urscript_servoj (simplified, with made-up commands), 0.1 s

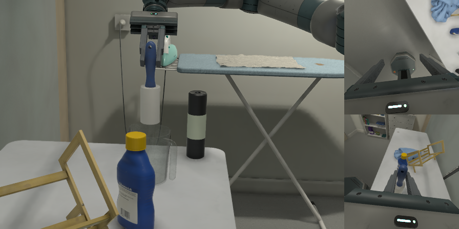R joints 76 123 -77 96 147 -64 -69, 341 -694 337, 70 41 -58, 50 -86 1, 29. L joints 120 11 -89 90 -60 96 -99, 521 -42 434, 0 0 -100, 0 -100 0, 128. Torso joints 617. Camera 1443 55 600, -81 -50 -29, -53 85 3
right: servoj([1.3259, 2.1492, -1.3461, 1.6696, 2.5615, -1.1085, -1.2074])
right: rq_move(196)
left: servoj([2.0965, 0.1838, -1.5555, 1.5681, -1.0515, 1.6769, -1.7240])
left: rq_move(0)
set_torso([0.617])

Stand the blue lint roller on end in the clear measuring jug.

right: servoj([1.3374, 2.1510, -1.3707, 1.6729, 2.5624, -1.0982, -1.2227])
right: rq_move(254)
